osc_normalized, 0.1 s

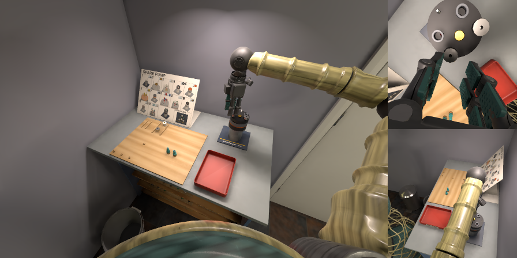R 668 -333 1102, -1 -1 -100, -99 11 1, 38. Base. Head -13 43. Camera 131 -19 1522, 71 -16 -68, -23 -97 0

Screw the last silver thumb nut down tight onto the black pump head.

[0.058, 0.143, -0.018, 0.006, -0.001, 0.264, 0.32, 0.000, 0.000, 0.000, 0.000, 0.000]
